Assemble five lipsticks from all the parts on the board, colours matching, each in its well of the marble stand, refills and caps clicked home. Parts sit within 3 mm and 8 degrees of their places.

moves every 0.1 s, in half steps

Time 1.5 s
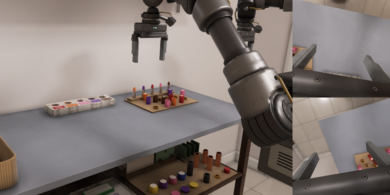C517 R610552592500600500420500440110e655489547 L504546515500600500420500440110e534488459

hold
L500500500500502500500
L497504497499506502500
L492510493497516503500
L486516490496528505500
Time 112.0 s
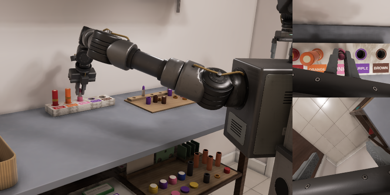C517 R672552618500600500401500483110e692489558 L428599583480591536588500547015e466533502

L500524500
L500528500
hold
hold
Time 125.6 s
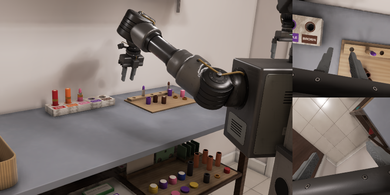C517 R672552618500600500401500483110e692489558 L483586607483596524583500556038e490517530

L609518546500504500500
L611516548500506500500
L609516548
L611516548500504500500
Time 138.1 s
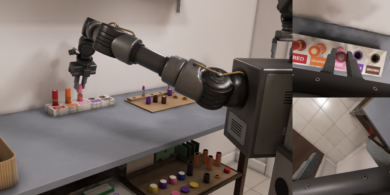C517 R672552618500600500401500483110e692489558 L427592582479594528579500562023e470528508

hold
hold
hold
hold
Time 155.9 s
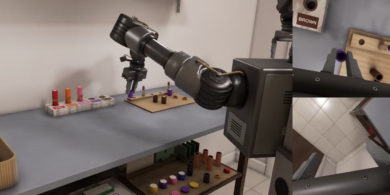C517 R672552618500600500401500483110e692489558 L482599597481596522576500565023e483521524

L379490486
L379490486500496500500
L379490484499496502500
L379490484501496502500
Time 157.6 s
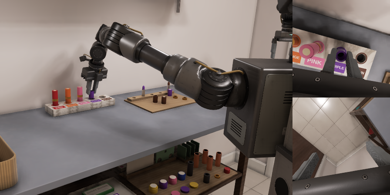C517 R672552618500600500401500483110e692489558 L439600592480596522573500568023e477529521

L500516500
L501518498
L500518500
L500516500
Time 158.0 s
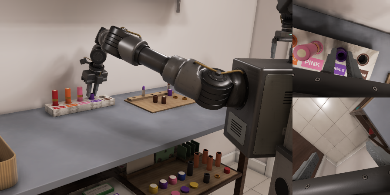C517 R672552618500600500401500483110e692489558 L439604592480595522573500568023e476532520

L500510500
hold
hold
L500502500500500500515
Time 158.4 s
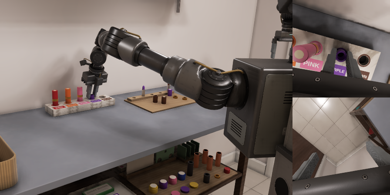C517 R672552618500600500401500483110e692489558 L439605592480595522573500568023e476532520

hold
hold
hold
L501496498
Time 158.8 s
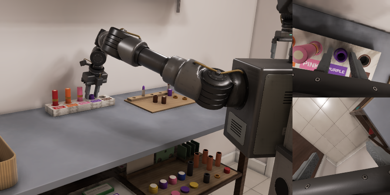C517 R672552618500600500401500483110e692489558 L439605592480595522573500568038e476532520

L501490498
L504472501
L513448506
L535436517500500500494
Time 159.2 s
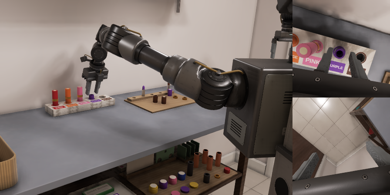C517 R672552618500600500401500483110e692489558 L440601592480595522573500568038e477530520

L565438533500502500500
L590458546498504499500
L601478552498504499500
L604492555500504500500
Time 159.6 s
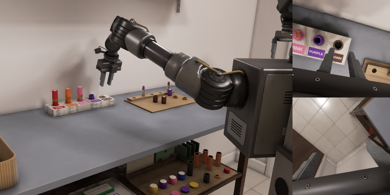C517 R672552618500600500401500483110e692489558 L457591601480596522575500566032e483524526

L608496556500504500500
L607496554500504500500
L607494554500504500500
L607496554501504498500e563484548
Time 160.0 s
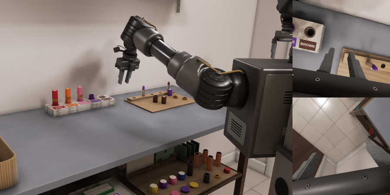C517 R672552618500600500401500483110e692489558 L478591612481595522577500564032e492523535

L607496554501504498500e570484551
L600496549500504500500
L592498547
L567506535500502500500
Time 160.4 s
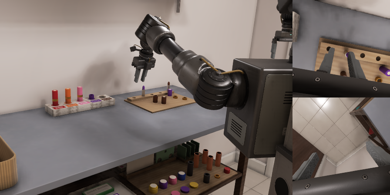C517 R672552618500600500401500483110e692489558 L495590621481596523578500563032e506521544

L542516521
L515518507
hold
L500502500
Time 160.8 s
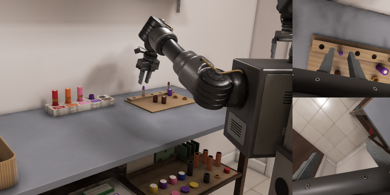C517 R672552618500600500401500483110e692489558 L500593624481596523578500562032e509523547

hold
hold
hold
hold
L498512499
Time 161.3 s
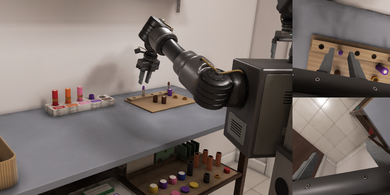C517 R672552618500600500401500483110e692489558 L500593624482596523578500562032e509523547

L500526500
L500542500
L500548500
L498542499
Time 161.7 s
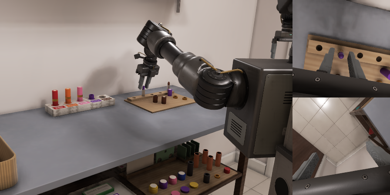C517 R672552618500600500401500483110e692489558 L500601624481596523578500562032e507527548

L500528500
L500512500
L502504501
hold
L500500500500500500468
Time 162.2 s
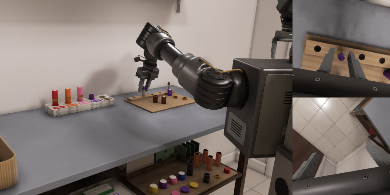C517 R672552618500600500401500483110e692489558 L500604624481596523578500562032e506529548

hold
hold
hold
hold
hold
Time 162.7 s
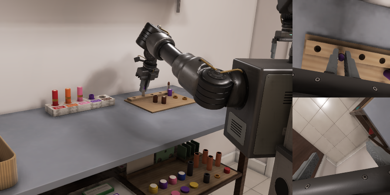C517 R672552618500600500401500483110e692489558 L500604624481596523578500562015e507529548

L500484500
L498466499
L486440491
L466428481
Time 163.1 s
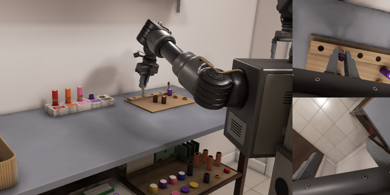C517 R672552618500600500401500483110e692489558 L499596623481596523578500562015e507526547

L437442466500498500500
L413466455500496500500
L399486448500496500500
L395494447500496500500
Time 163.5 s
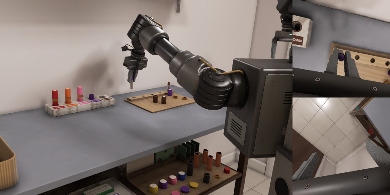C517 R672552618500600500401500483110e692489558 L482589614481596523577500564015e498521539

L395494447500496500500e444494450
L397494448500496500500
L397492448500496500500
L397494446500496500500
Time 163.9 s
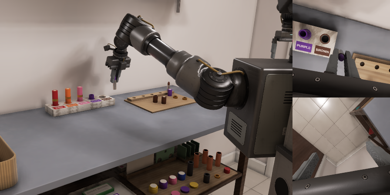C517 R672552618500600500401500483110e692489558 L462588604481596522575500566015e488521530

L397494448500496500500
L399496448499496502500
L410498454499496502500
L426500463
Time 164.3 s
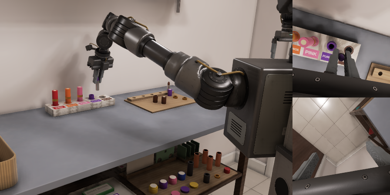C517 R672552618500600500401500483110e692489558 L445588595480596522574500567015e482522524

L451508475500498500500
L476516489
L493514496
hold
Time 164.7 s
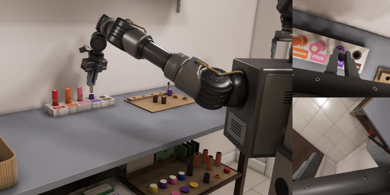C517 R672552618500600500401500483110e692489558 L439590592480596521573500568015e480525522

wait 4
L502500501
hold
hold
hold
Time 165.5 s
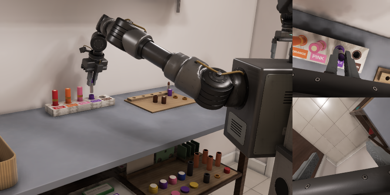C517 R672552618500600500401500483110e692489558 L439590592480596522573500568015e480525522

L500506500
L500514500
L500520500
L500518500
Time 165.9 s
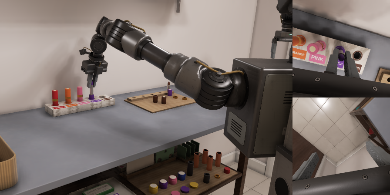C517 R672552618500600500401500483110e692489558 L439593592480596522573500568015e480526522

hold
L501504498
hold
hold
hold
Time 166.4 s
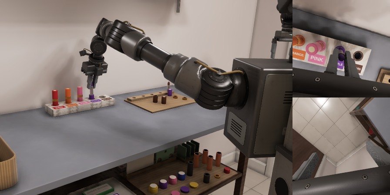C517 R672552618500600500401500483110e692489558 L439594592480596522573500568015e479526522

L500510500
L500522500
L501530498
L500530500
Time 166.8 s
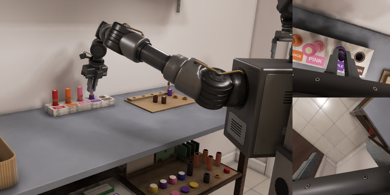C517 R672552618500600500401500483110e692489558 L439598592480596521573500568015e478528521

L500526500
L502524501
L500526500
L498530499
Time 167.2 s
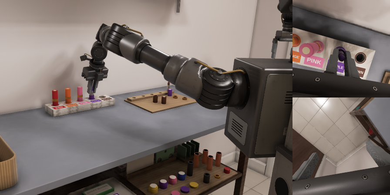C517 R673552617500600500401500483110e692489558 L439600592479595523573500568015e477530520

hold
hold
hold
hold
L496506499
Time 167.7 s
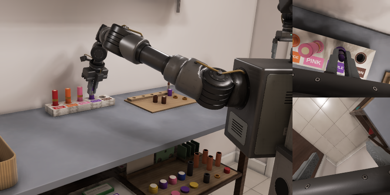C517 R673552617500600500401500483110e692489558 L439600592479595523573500568015e477530520

L496490499
L498488499
L500488500
hold
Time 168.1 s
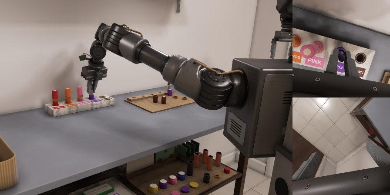C517 R672552618500600500401500483110e692489558 L439599592480596521573500568015e478529521

hold
hold
hold
hold
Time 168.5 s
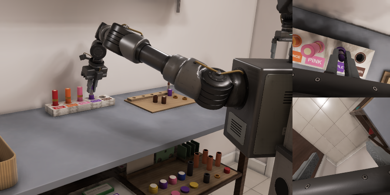C517 R672552618500600500401500483110e692489558 L439598592480596522573500568015e478529521

L501500498
hold
hold
hold
L500500500
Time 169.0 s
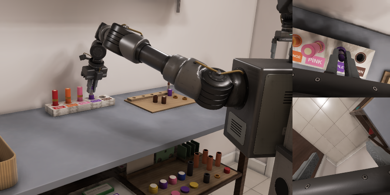C517 R672552618500600500401500483110e692489558 L439599592480596522573500568015e477529521

hold
L500502500
L500508500
L500510500500500500523
hold
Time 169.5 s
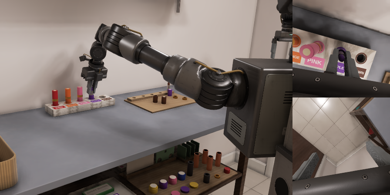C517 R672552618500600500401500483110e692489558 L439600592480596521573500568018e477530521

hold
hold
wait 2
L500496500
L500490500
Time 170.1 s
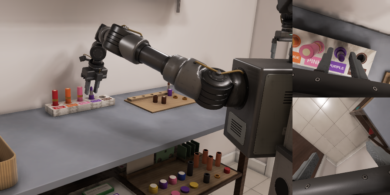C517 R672552618500600500401500483110e692489558 L439600592480596522573500568038e477530521

L502474501
L502450501
L510422503
L521400506
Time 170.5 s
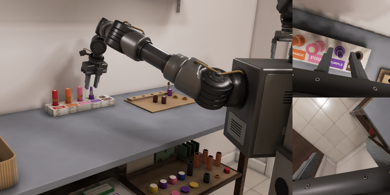C517 R672552618500600500401500483110e692489558 L439594592480596522573500568038e480525522

L543402515
L568422525
L588456533
L602490537e524478511
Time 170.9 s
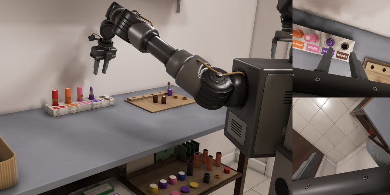C517 R672552618500600500401500483110e692489558 L449577596480596522573500568038e487517525

L607516539e519488512
L607526539e521494519
L607526539e530490526
L609528540e536492532
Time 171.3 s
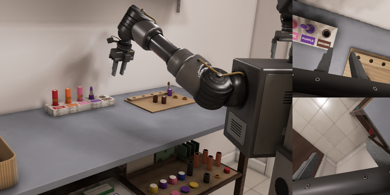C517 R672552618500600500401500483110e692489558 L471580604480596522573500568038e491515529

L609528540
L609526540
L607526539
L607526539
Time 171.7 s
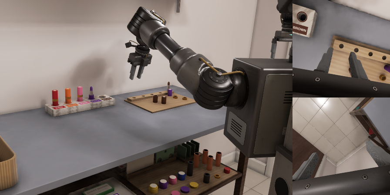C517 R672552618500600500401500483110e692489558 L492585612480596521573500568038e500515537

L609526540
L607526539
L609526540e580502545
L607526539e587502543
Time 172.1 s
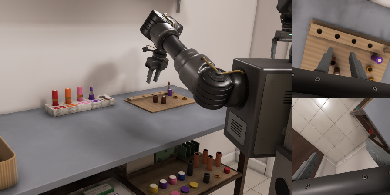C517 R672552618500600500401500483110e692489558 L513590620480596521573500568038e512517546

L607524539e590508542
L607524539
L602526537
L590526534
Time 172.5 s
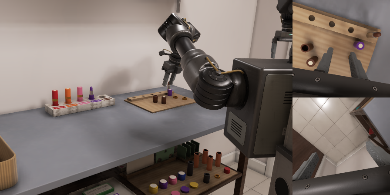C517 R672552618500600500401500483110e692489558 L534595628480596521573500568038e530520555

L566526524
L538526514
L513520504
L502510501
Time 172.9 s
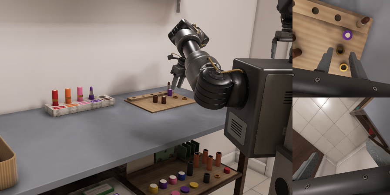C517 R672552618500600500401500483110e692489558 L543600631480596521573500568038e539525558

hold
hold
hold
L500512500
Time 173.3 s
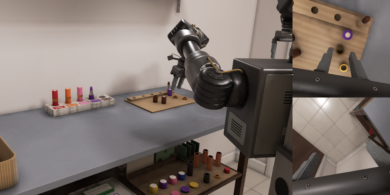C517 R672552618500600500401500483110e692489558 L543600631480596521573500568038e538525558

L499528502
L499544502
L499550502
L500542500
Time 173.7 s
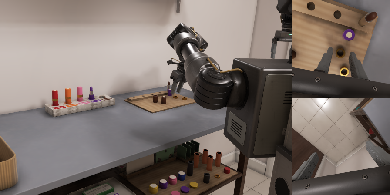C517 R672552618500600500401500483110e692489558 L543608631480596521573500568038e538529559

L500530500
L498514499
hold
hold
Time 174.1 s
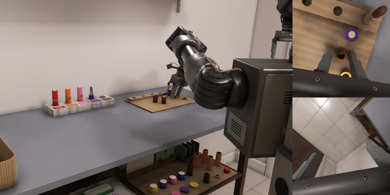C517 R672552618500600500401500483110e692489558 L543612631480596521573500568038e537532560

L502498499500500500462
hold
L500500500
hold
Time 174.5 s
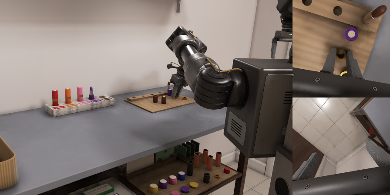C517 R672552618500600500401500483110e692489558 L543611631480596521573500568024e537532560

hold
L500500500
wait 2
L498484499
L491468495
L463456484
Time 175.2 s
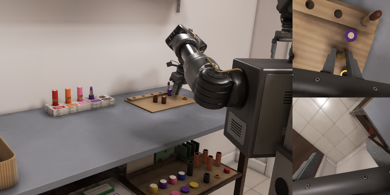C517 R672552618500600500401500483110e692489558 L542608631480596521573500568024e537530560

L429458472
L402464464
L393474461
L389478458e410472454
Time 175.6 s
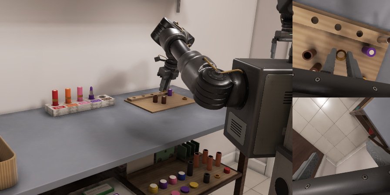C517 R672552618500600500401500483110e692489558 L526602625480596522573500568024e521524553

L389480458e415474451
L391480458
L389478458
L389480458
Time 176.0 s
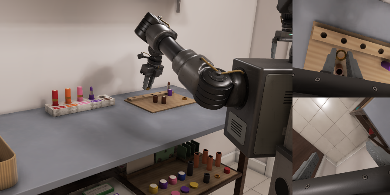C517 R672552618500600500401500483110e692489558 L505598617480596522573500568024e505520543

L389480458
L389480458
L389478458
L389478458
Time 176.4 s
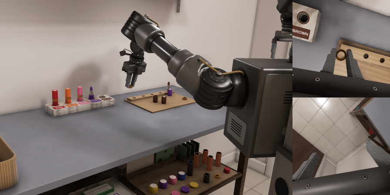C517 R672552618500600500401500483110e692489558 L481593608480596522573500568024e493519533

L388478457
L388480457e465494458
L391478460e469500463
L389478460e471510470
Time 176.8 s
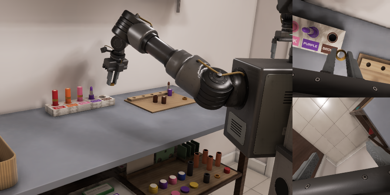C517 R672552618500600500401500483110e692489558 L459589599480596522573500568024e485518525

L393480459
L399484461
L416488468
L444500479
